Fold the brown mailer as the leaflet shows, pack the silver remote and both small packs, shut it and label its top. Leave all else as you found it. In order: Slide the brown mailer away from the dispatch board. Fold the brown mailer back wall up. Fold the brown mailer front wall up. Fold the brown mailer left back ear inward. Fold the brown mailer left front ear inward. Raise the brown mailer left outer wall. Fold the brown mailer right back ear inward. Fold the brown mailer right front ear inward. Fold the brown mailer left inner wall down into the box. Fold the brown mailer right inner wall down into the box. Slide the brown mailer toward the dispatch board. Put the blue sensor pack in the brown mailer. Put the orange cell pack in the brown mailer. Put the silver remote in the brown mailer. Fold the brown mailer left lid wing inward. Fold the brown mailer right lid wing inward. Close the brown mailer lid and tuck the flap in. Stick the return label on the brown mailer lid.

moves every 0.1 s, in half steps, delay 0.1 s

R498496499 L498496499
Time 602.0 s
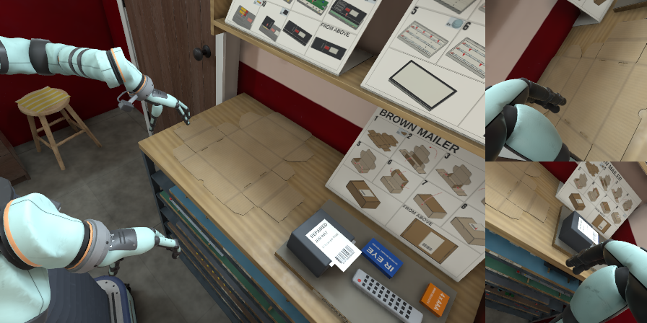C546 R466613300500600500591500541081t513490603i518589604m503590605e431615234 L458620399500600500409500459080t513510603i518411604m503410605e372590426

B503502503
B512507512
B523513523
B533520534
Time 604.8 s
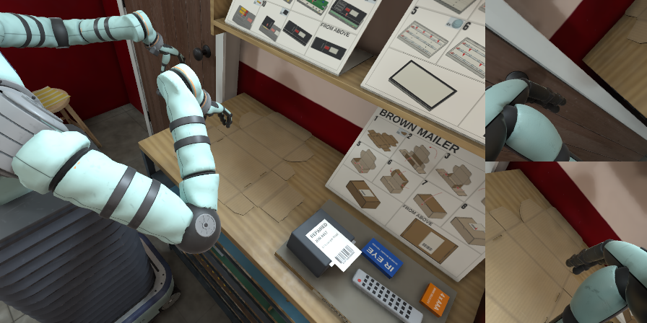C546 R488620395500600499571500570081t513490603i518589604m503590605e486609314 L445627484500600500429500430080t513510603i518411604m503410605e355596479

R497540497e532484484 L497540500e504546507
R497536497e529486489 L496536498e504544507
R497534497e526484492 L496534498e504542507
R497524497e524480496 L499524499e505536511
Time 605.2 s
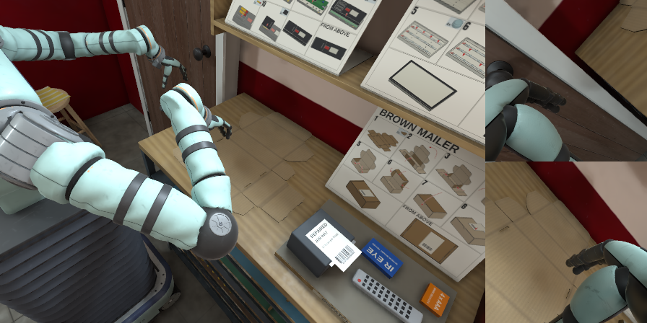C546 R488632394500600500571500570081t513490603i518589604m503590605e495604309 L445639484500600500429500430080t513510603i518411604m503410605e356609481

Re521474499 L499506499e507520510
hold
hold
hold
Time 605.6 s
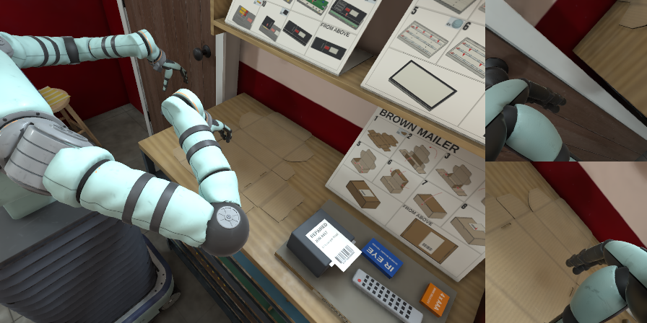C546 R488633394500600500571500570081t513490603i518589604m503590605e498600308 L445640484500600500429500430080t513510603i518411604m503410605e356611483

hold
hold
E498513
E495536
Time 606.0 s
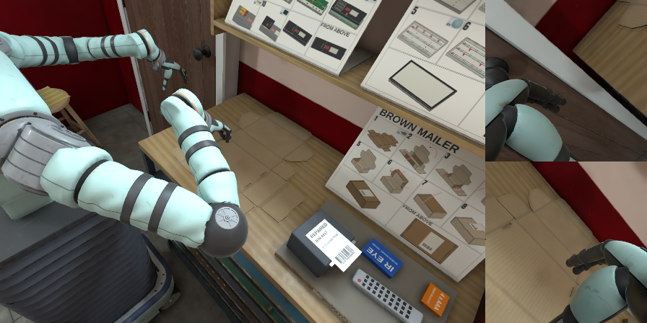C546 R488633394500600500571500570081t513490603i518589604m503590605e498600309 L445640484500600500429500430080t513510603i518411604m503410605e356611482

E492558
E491562
E494546
hold
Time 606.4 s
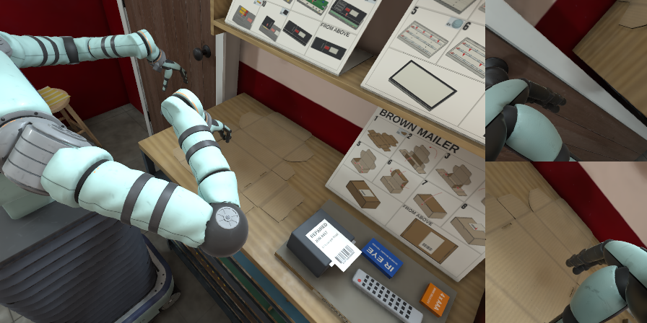C546 R488633394500600500571500570081t513490603i518589604m503590605e498600309 L445640484500600500429500430080t513510603i518411604m503410605e356611482

hold
hold
hold
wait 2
R545510497494494500500t500502501i500498501m500498500 L524506484500506506500t500498501i500502501m500502500
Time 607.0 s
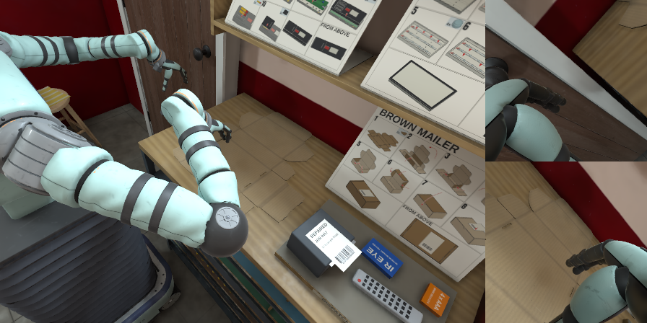C546 R488633394500600500571500570081t513490603i518589604m503590605e498600309 L445640484500600500429499430080t513510603i518411604m503410605e356611482

R595524495489490503500t500507501i500493501m500492500 L549514470499510510500t500493501i500507501m500508500
R614530492487488504500t500511501i500489501m500488500 L562516462499512513500t500489501i500511501m500512500
R614532492487488502500t500512500i500488500m500488500 L562518462499512513500t500488500i500512500m500512500
R612530492489488500500t500512500i500489500m500488500 L559518463499512513500t500488500i500511500m500512500
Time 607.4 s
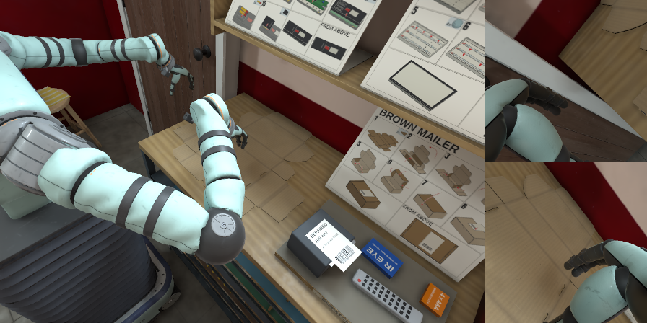C546 R504638394497600492566507574074t513496605i518582606m503583605e497601305 L454643479493600499425494434074t513504605i518418606m503417605e367611480

R610528493489488500500t500512500i500489500m500488500 L556516465497512511500t500488500i500511500m500512500
R609526494486488500500t500513500i500488500m500488500 L556516465497514511500t500487500i500512500m500512500
R609528494486488500500t500512500i500489500m500488500 L556518465499514513500t500488500i500511500m500511500
R607534493487488499500t500508499i500496499m500498499 L553522468499512513500t500492499i500504499m500502499
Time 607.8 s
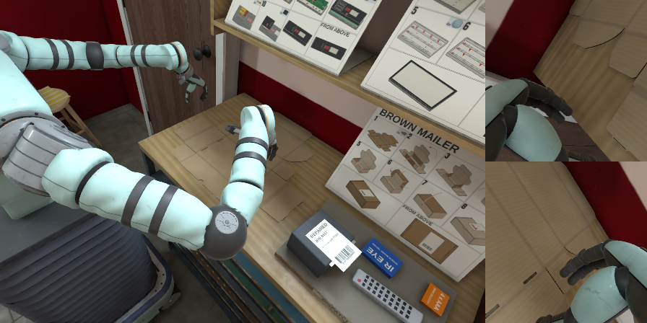C546 R529645392497598482559516579046t513510605i518568606m503568605e498603310 L467647471482598498420484442046t513490605i518432606m504432605e383610472

R600540495487488499500t500499500i500498500m500499500 L549528470497512511500t500501500i500502500m500501500
R568546499492492500500t500502500i500498500m500498500 L537538480499508507500t500498500i500502500m500503500
R533552501497496497500t501510498i500491499m500494499 L520548491t501490498i500509499m500506499
R511554503t500501500i500498500m500498500 L508556497t500499500i500502500m500501500
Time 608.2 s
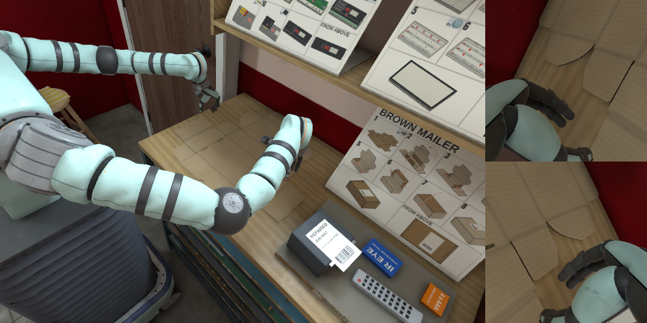C546 R550655391496596474552525582036t513515604i518563605m503564605e499606322 L478655465472596498417475449035t513485604i518437605m504436605e396609462

R501552504t500506499i500495499m500498499 L501554501t500495500i500504500m500502500
R499532501t499496501i500503501m500500501 L499530501t499504501i500497501m500500501
R499508501 L497508500
Rt500497501m500500501
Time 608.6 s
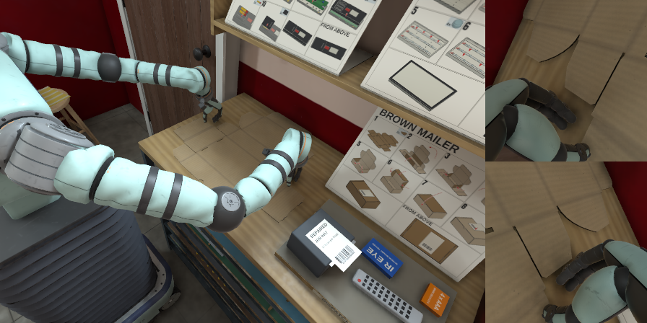C546 R552666391498596473552524582026t513521604i518558605m503560605e497611326 L480665465473596498417476449026t513480604i518442605m504439605e398612458

Lt500501500
hold
hold
R494494500
R494492500 L494494500
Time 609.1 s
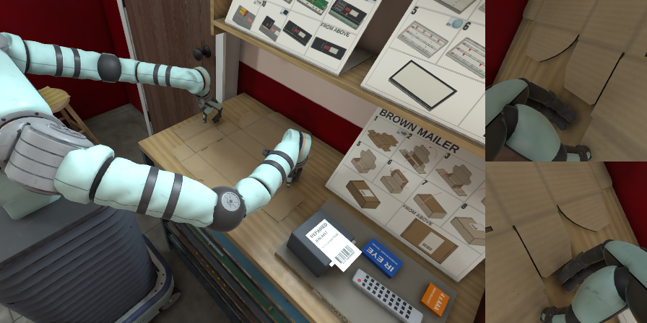C546 R552666392498596473552524582030t513518605i518560606m503560606e497611326 L480665465473596498417476449029t513482604i518440606m504440605e397612458

hold
hold
hold
R496504499 L496504499
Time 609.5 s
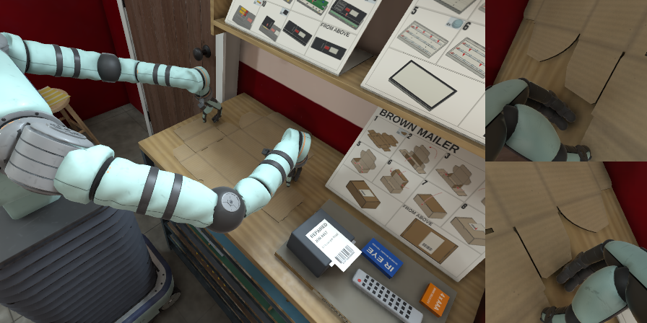C546 R552665392498596473552524582030t513518605i518560606m503560606e497611325 L479665466473596498417476449029t513482604i518440606m504440605e397612459

R496518499 L496518499
R496520499 L494520500
R497516497 L493516499
R497512497 L494512500
